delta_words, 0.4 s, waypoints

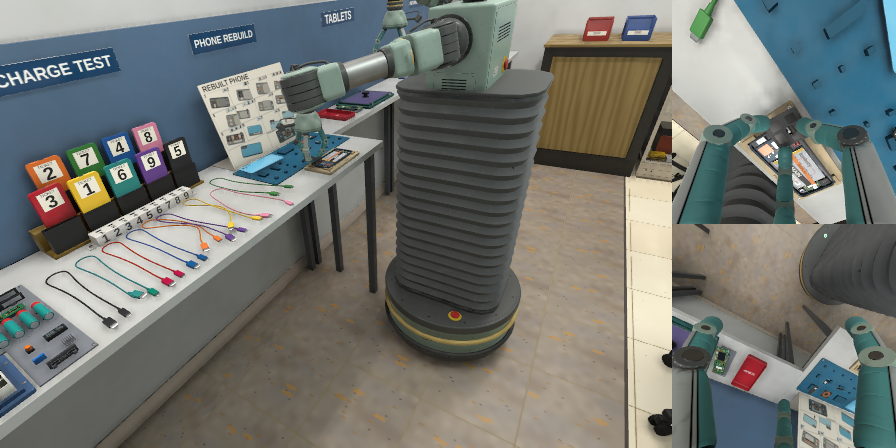R 216 229 1582, 0 100 0, -54 0 -84, 142, tips 0 -82 147, 71 41 147, -71 41 147. L -121 461 1154, -1 100 0, -79 -1 61, 37, tips 0 25 146, 24 -12 147, -24 -12 147. Base. Camera 1310, -4 54 84, 100 8 0

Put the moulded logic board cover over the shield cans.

R right 0 L right 50 down 8 near 3 ccw 4 tipright 1 close 15t500497499i493502498m507502498 B500500500
